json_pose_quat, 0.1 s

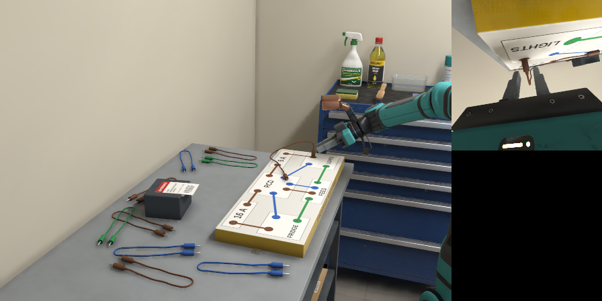R 332 -531 78, 84 -15 -52, 18 98 0, 27. Base. Camera 721 1123 703, -3 -93 -35, -100 4 -1
{"arm": {"position": [0.332, -0.531, 0.078], "rotation": [0.488, 0.080, 0.868, -0.044], "gripper": 0.027}, "base": [0.000, 0.000, 0.000]}

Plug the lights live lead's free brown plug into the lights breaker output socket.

{"arm": {"position": [0.323, -0.519, 0.106], "rotation": [0.441, 0.122, 0.887, -0.057]}}
